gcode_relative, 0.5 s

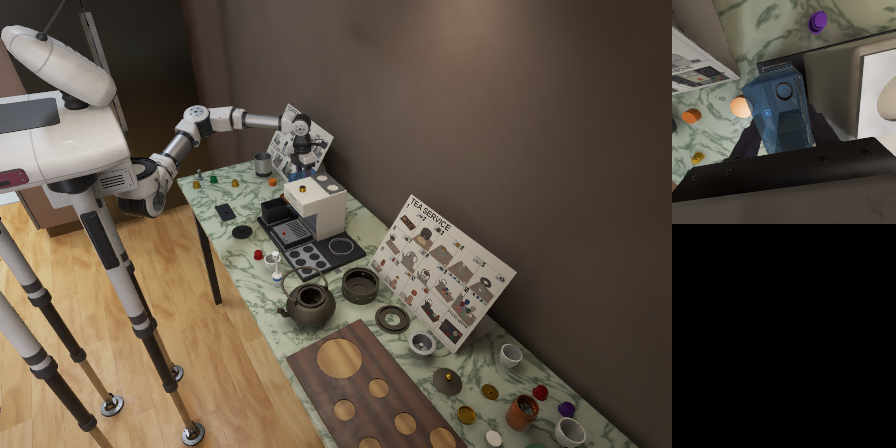R 814 32 171, 2 -2 -100, 0 -100 2, 58. Base. Camera 194 -1096 964, 45 64 -62, 84 -54 4

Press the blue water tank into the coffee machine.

G91 G1 X1.6 Y2.1 Z-0.1 A0.0 B0.0 C0.0 S46.1
